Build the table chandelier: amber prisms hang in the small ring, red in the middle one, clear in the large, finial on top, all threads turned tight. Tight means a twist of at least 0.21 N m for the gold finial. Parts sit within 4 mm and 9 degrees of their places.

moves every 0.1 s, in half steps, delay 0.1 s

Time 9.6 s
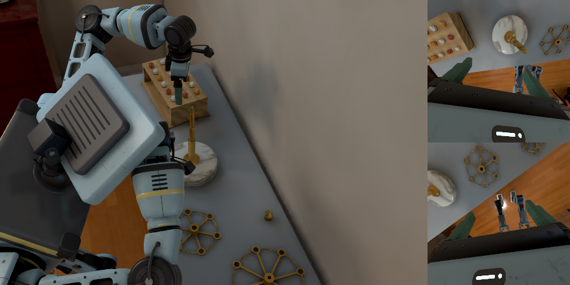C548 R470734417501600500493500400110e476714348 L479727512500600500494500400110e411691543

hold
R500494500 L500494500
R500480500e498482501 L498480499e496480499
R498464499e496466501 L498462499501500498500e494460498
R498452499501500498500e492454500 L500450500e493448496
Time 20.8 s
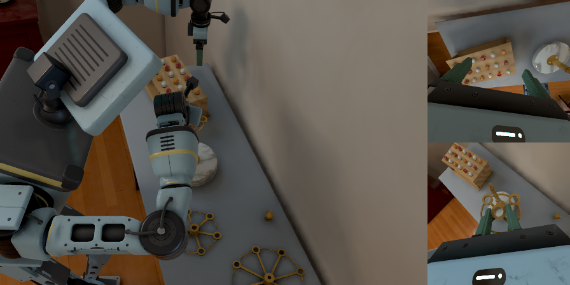C548 R487721476517577561596500473029e479705373 L493737575500600500498500400110e415684577

R502504592500496500500e489492588
R504514566
R502522534
R503516509502500499500
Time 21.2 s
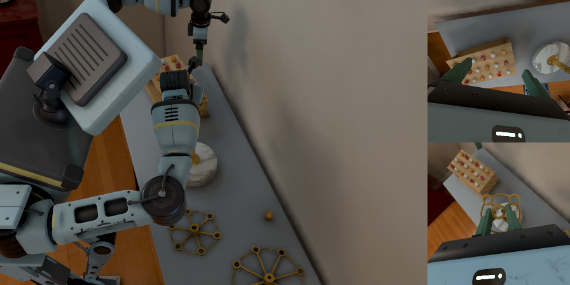C548 R487722499515577562597500477029e477704391 L492738575500600500498500400110e415684577

R502506501
hold
hold
R506508500
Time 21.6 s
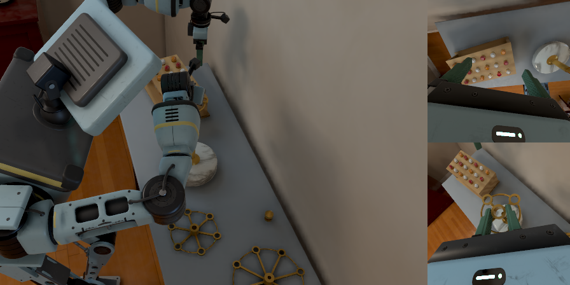C548 R488724500515576563597500477029e477705392 L493737575500600500498500400110e415684577

R512520501
R510538501
R502552501
R498562499
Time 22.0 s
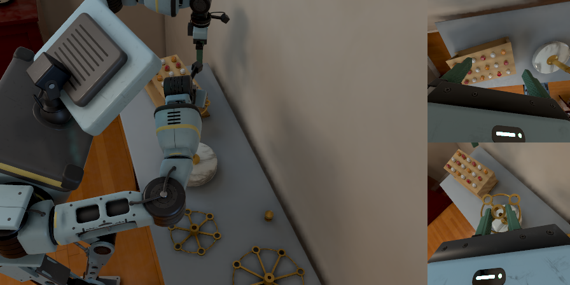C548 R490727500515576563597500477029e477708392 L493737575500600500498500400110e415684577

R498564499
R501562498e500530492
R501554498e500524494
R500538500e500518500
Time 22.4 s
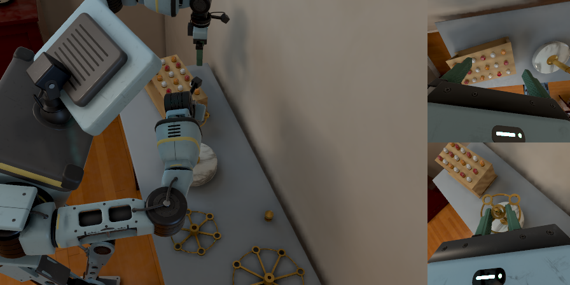C548 R489743500515576563597500477029e477716390 L493737575500600500498500400110e415683577

R498524499
hold
R500500500
hold
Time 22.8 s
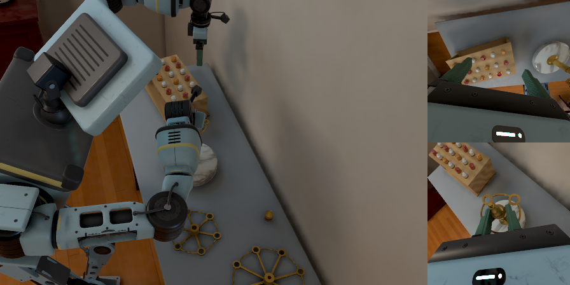C548 R489749500515576563597500477029e477719390 L493737575500600500498500400110e415684577

hold
R499502496
R498504493
R497504495
R498504499
